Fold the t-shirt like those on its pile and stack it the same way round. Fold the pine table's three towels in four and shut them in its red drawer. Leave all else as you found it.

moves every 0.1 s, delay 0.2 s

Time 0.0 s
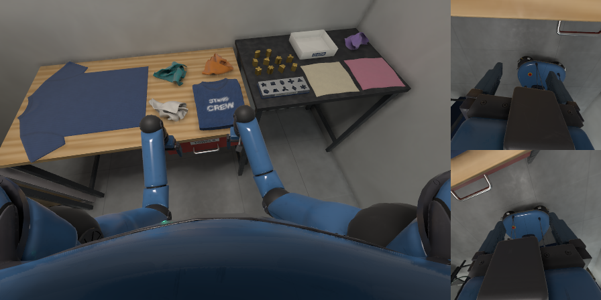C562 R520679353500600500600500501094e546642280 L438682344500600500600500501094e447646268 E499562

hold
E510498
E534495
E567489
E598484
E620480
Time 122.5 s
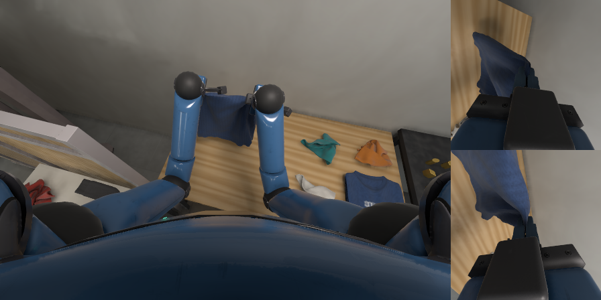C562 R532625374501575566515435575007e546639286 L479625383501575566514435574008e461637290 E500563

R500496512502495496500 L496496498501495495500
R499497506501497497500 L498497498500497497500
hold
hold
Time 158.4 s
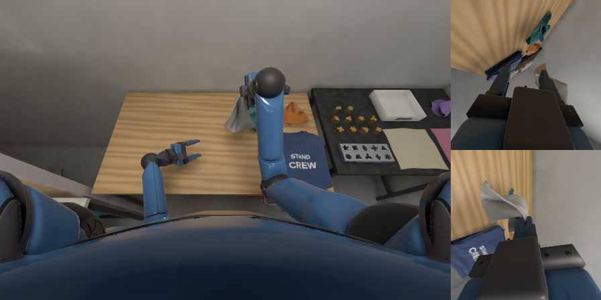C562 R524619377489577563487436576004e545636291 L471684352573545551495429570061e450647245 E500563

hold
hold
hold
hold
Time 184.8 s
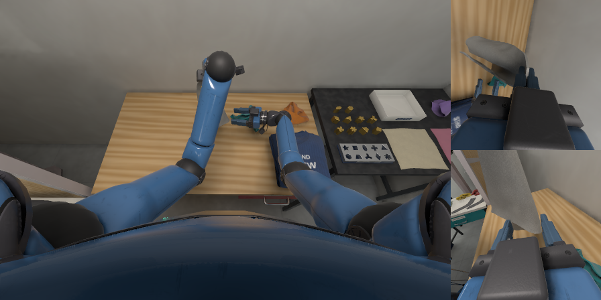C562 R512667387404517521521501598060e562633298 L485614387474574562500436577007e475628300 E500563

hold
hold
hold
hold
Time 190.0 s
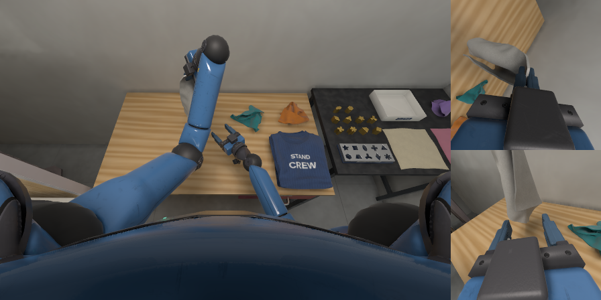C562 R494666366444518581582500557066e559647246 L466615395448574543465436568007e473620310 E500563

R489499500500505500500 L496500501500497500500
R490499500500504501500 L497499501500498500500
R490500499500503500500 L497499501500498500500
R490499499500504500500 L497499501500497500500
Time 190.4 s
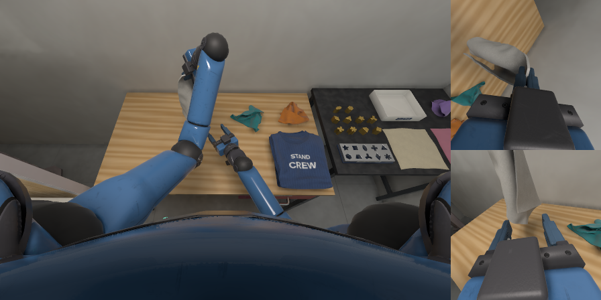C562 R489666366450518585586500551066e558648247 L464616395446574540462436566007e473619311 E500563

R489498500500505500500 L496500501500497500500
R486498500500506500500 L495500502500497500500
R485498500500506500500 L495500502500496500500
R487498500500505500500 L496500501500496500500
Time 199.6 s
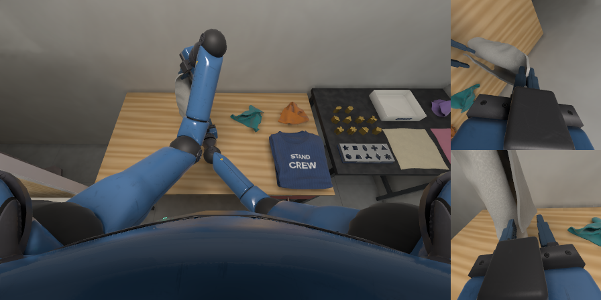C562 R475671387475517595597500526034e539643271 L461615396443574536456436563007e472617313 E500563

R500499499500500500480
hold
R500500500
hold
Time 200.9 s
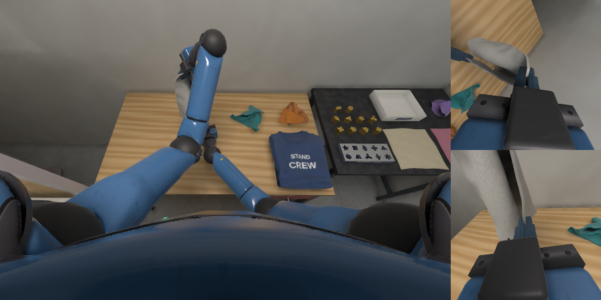C562 R475671387474518595596499526003e539643271 L461616397444574536456436563007e472617313 E500563

R509496502497495490500 L490502500500506498500
R511495502497494489500 L487503500501507497500
R511494502497493487500 L487504500501508497500
R511493503497492486500 L487505500500509497500
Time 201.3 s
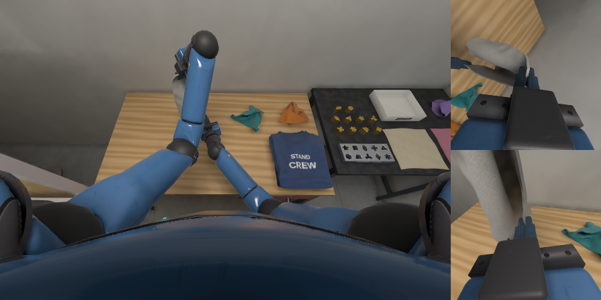C562 R479669388470526592593487534003e542644269 L456617397449576541460437567007e468620312 E500563

R510493503497492486500 L487505501500509497500
R510493503497492486500 L486506500500508497500
R510492503497492486500 L487506500500508497500
R510490503497492486500 L488507500500509496500
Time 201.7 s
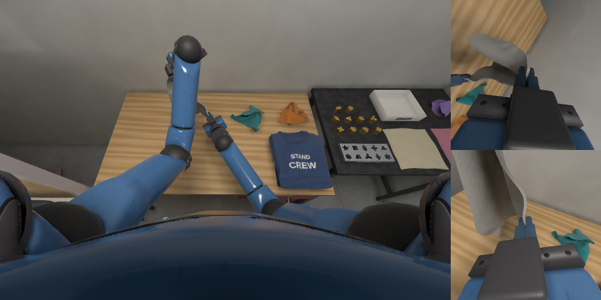C562 R484666389466537587584470546003e545644270 L450619397459578547466439572007e462624309 E500563

R509490503496492485500 L488508500500509496500
R509489503496492485500 L488509500500509497500
R508489503497492486500 L489510499500509497500
R508489504497492486500 L490510499500508497500
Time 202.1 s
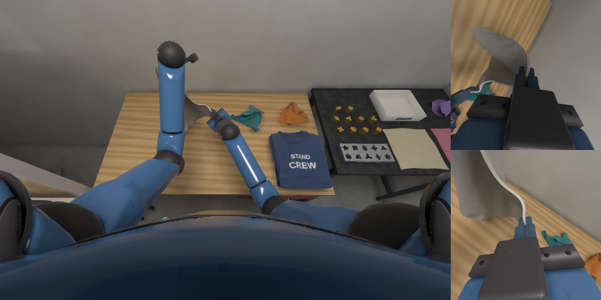C562 R488662391465549580569456557003e545643273 L445623397470580552473441576007e456628306 E500563

R508488504496492486500 L491510499501508497500
R508487504496492486500 L491510500501509496500
R507487504497493486500 L491511500500509496500
R505487504497493486500 L492511499500509497500
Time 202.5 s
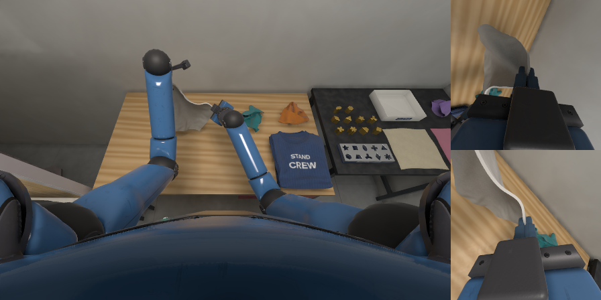C562 R491657392467560573551446567003e543641279 L441628397482581556480441579007e450631302 E500563

R504487504496492486500 L492512499500509497500
R504486504496492486500 L493512499500508497500
R503486504497493486500 L495512499500508497500
R502486504497493486500 L496513499500509497500
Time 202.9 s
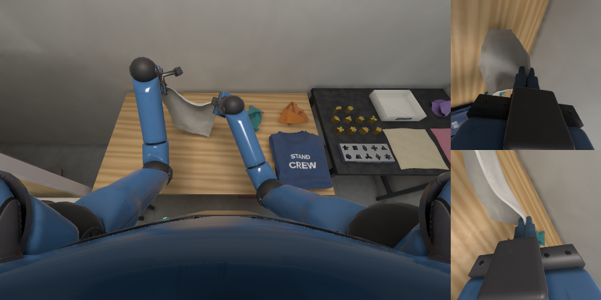C562 R494651394473570566530441575003e540637287 L437633397493582557488442581007e446633299 E500563

R501485503496492487500 L495513499500509496500
R501486503496493488500 L496511499500508497500
R501488503497494489500 L497509499501507498500
R501491503498495491500 L498508499500505498500
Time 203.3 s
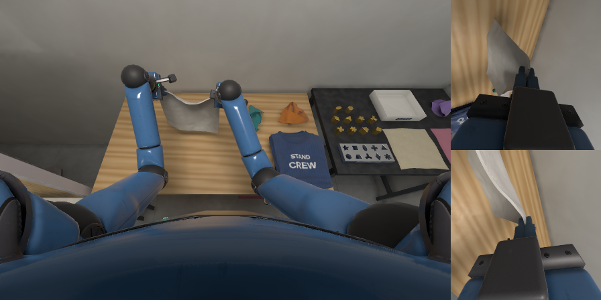C562 R494645396481578559509442581003e536632295 L435639397505582558496443582007e442634296 E500563

R501493501499497494500 L499506499500503498500
L500502500500502499500
R501498500500500499500
hold
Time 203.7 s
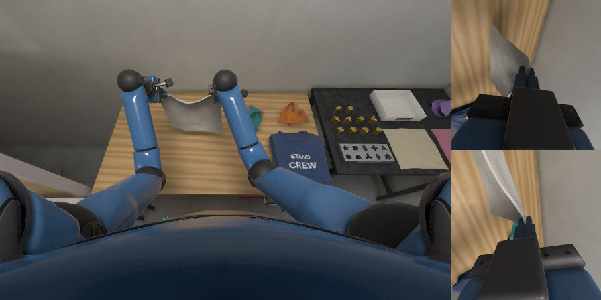C562 R495642397486581557500443582003e534629298 L435642396510581557499443582007e441635295 E500563

hold
hold
hold
hold
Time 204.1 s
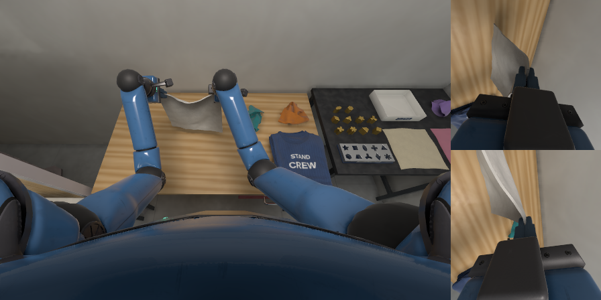C562 R495642397486581557500443582003e533629299 L435642397510581557499443582007e441635295 E500563

R500500500500499500500
hold
hold
hold
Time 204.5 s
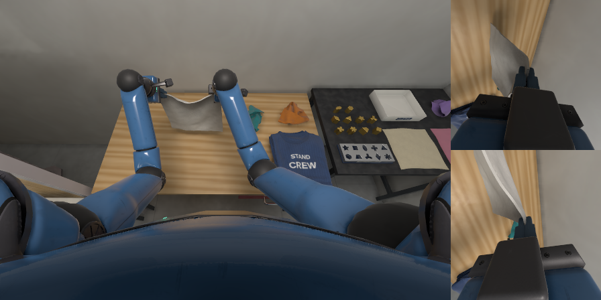C562 R495642397486581557499443582003e534629299 L435642397510581557499443582007e441635295 E500563

L500500499
hold
hold
hold
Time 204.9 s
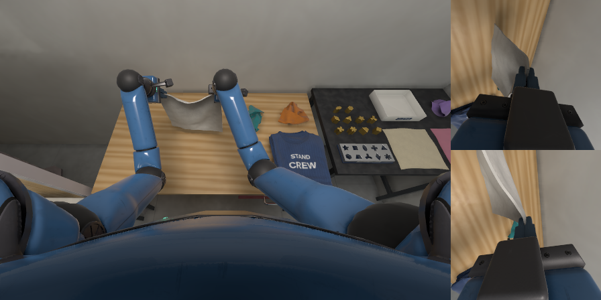C562 R495642397486581557499443582003e534629299 L435642396510581557499443582007e441635295 E500563

hold
hold
hold
hold
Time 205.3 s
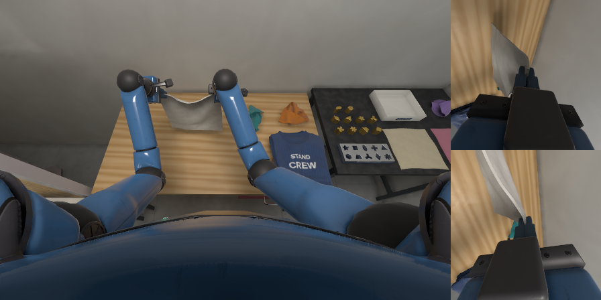C562 R495642397486581557499443582003e534629299 L435642396510581557499443582007e441635295 E500563

hold
hold
hold
hold
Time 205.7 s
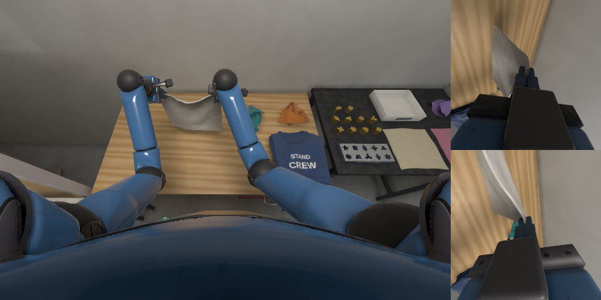C562 R495642397486581557499443582003e534629299 L435642396510581557499443582007e441635295 E500563

hold
hold
hold
hold
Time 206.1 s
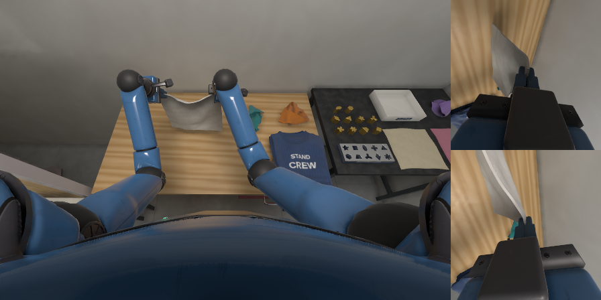C562 R495642397486581557499443582003e534629299 L435642396510581557499443582007e441635295 E500563

hold
hold
R501500495 L500500496
R501501491499500500500 L500500492
R501501487 L500501487499500500500
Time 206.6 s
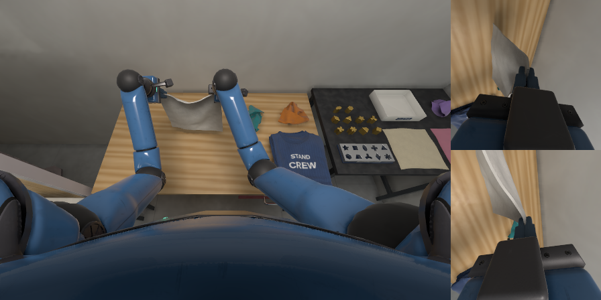C562 R495642395486581556499443582003e534630298 L435642395510581557499443582007e441635295 E500563

R501502483499500500500 L499502482
R501503479498500500500 L499503478498500500500
R501504476498500500500 L500504477
R501504476498500500500 L500505476498500500500
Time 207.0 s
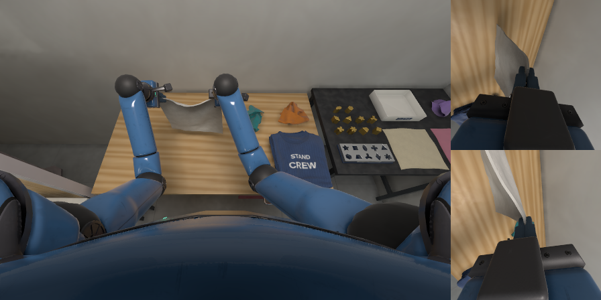C562 R495643389486582555499444583003e535633294 L434643388510582556499444583007e441638290 E500563

R501505476498500500500 L499505476498500500500
R502506476498500500500 L499505477498500500500
R502506477498500500500 L499506477498500500500
R501506477498499500500 L500506477498500500500
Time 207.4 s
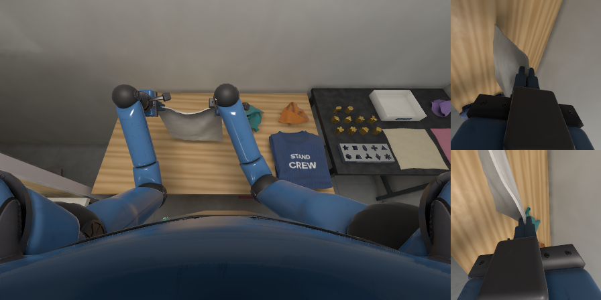C562 R496645377486584553500447585003e537637287 L434645377510584553499446584007e442641282 E500563

R501506477498499500500 L500506477498500500500
R501507477497500500500 L499507477498500501500
R501507477 L499507477498501501500
R501507476498500500500 L500507476498501500500
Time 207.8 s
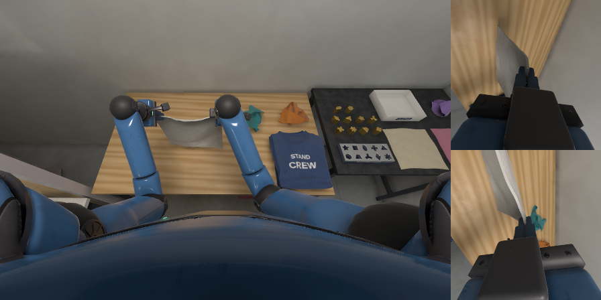C562 R496649367485585550499450586003e539640280 L434649366509585551500449586007e443644274 E500563

R501507475498500499500 L500508475498500500500
R501508474498500499500 L499508473498500500500
R501509472498500500500 L499509472498500500500
R502509473498500500500 L499510474498500500500
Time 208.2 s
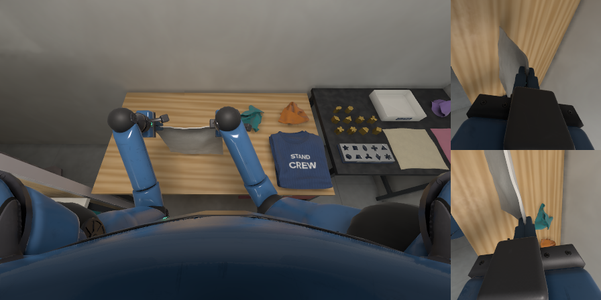C562 R497651357486587548499451587003e542643272 L434652356510587549500451587007e445646264 E500563

R501510476498500500500 L500510476498500500500
R501512481498500500500 L500511481498500500500
R501513486498500500500 L499513487498500500500
R500515495497500500500 L499515495497500500500
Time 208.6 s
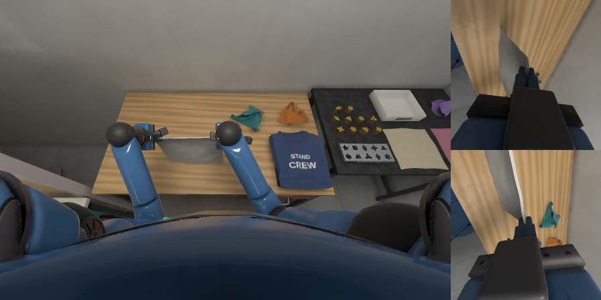C562 R497656346486588546499453589003e546646264 L433656346510588547500453588007e448647254 E500563

R500518503496499500500 L500518502496499500500
R500520509496500500500 L500520509496499500500
R500521512496500500500 L499521513496500500500
R500519514 L499519514
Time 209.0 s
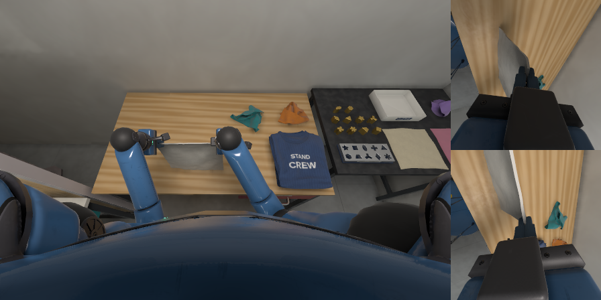C562 R497665347486590541499459591003e547646263 L433665347510590542499458591007e448647253 E500563

R500516515498500500500 L500516515498500500500
R500514515 L500514516
R500514517499500500500 L500513517499500500500
R500514518499500500500 L500513518499500500500
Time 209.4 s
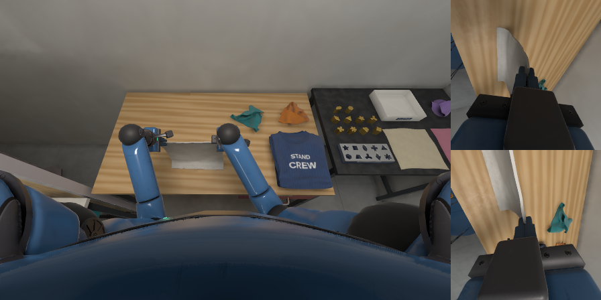C562 R497672353485591538499461592003e546645267 L433672353510592539499461592007e447647258 E500563

R500512520499500500500 L500513519499500500500
R501512520498500500500 L500512520499500500500
R500512520 L499511521499500500500
R500512520499500500500 L499512520498500500500
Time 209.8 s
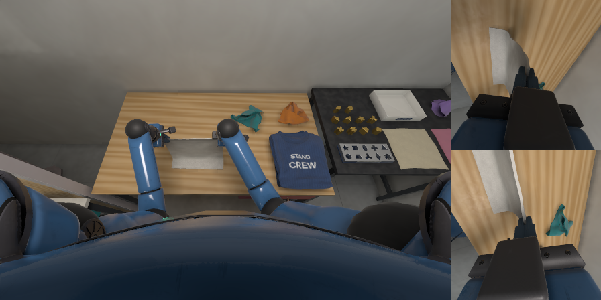C562 R497679363485592536499464593003e544643273 L433679363510592537499463593007e445646265 E500563

R500512520499500500500 L500512520
R500511520498500500500 L500511520499500501500
R500511520 L500511520
R500512520 L500511520
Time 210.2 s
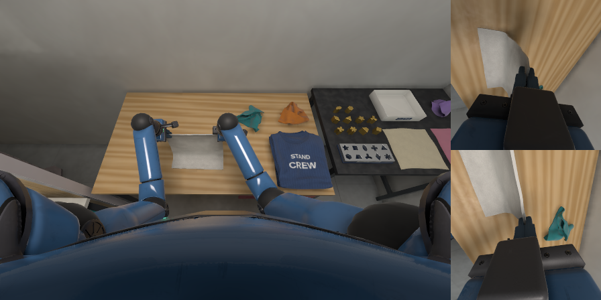C562 R497684372485593534499466594003e541641281 L433684372510593534500465594007e444644274 E500563

R500512520502500500500 L499511520501500500500
R500511520503500500500 L499511520503500500500
R500511520 L500511520503500500500
R500510520502500500500 L500511520502500500500
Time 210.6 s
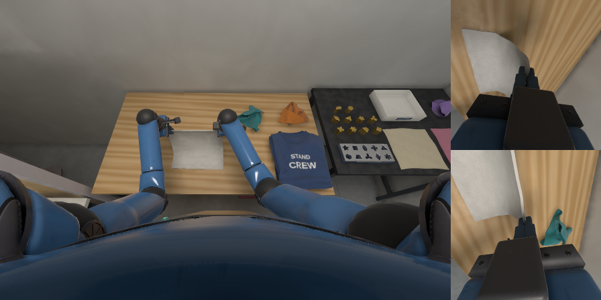C562 R497689380485592535499464593003e539637287 L433689380510593536500464593007e443642281 E500563

R500510520503500500500 L500510521503500500500
R500511520503500500500 L500511520503500500500
R500511520502500500500 L500510520502500500500
R500509519502500500500 L500509519502500500500
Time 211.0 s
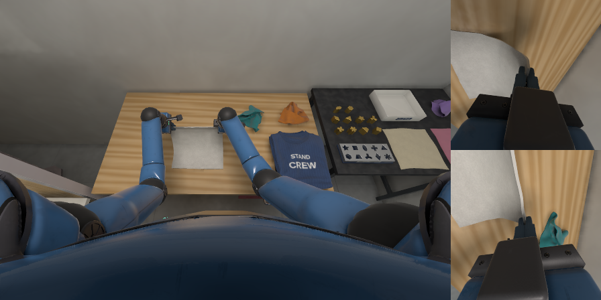C562 R497695389485591538499461592003e537633294 L433695389510591539500461592007e442639288 E500563

R500507516502500500500 L500508516502500500500
R500505511 L499505511502500500500
R500503507501500500500 L499502508
R500501503 L500501503
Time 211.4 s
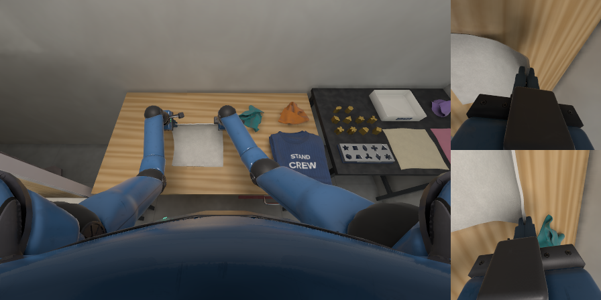C562 R497698397485590540499459591003e535628300 L433698397510590541500458591007e441635294 E500563

hold
R501499500 L500500499
L500500500501500500500
R500500500
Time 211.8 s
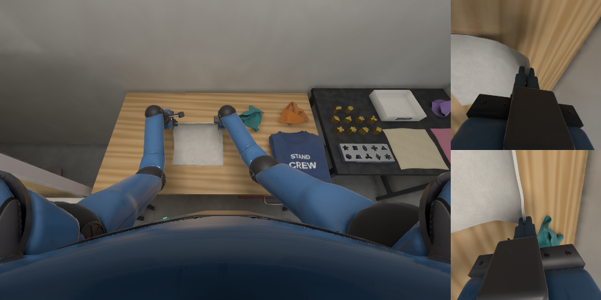C562 R497699398485590541499458591003e535628302 L433699398510590542500458591007e441635295 E500563

hold
hold
hold
R500499497501501500500 L500499497
R500499494502501500500 L500499494502500500500
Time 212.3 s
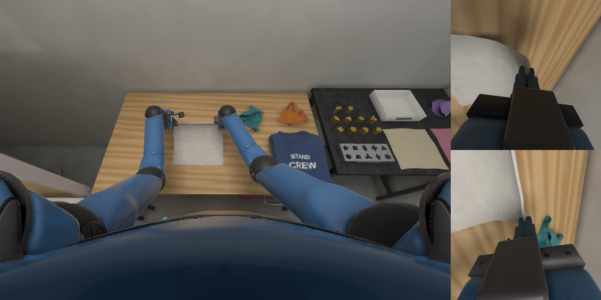C562 R497699398485590541499458591003e535628302 L433699398510590543500457590007e441635295 E500563

R500500491503500500500 L500500490503500500500
R500500488504500500500 L500500487504500500500
R500501485505500499500 L500500486505500500500
R500501484506500500500 L500501485505500500500
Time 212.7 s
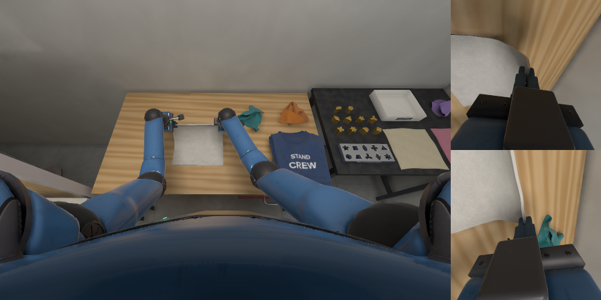C562 R497699393486588546500454589003e537632296 L433699393510588547500453588007e442638289 E500563

R500501485506500500500 L500501484505500500500
R500502485505500500500 L501501484505500500500
R500503485505501500500 L501502485505500500500
R500503485506501500500 L500503486505500500500
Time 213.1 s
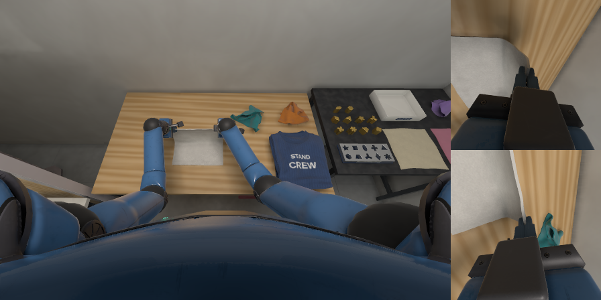C562 R497700387486584552500447585003e539638286 L433699387510584553500447585007e443643278 E500563

R500503486506500500500 L500504486505500500500
R500504486505500500500 L500504486505500500500
R500506486505500500500 L500506486505500500500
R500507487505500500500 L500507487505500500500
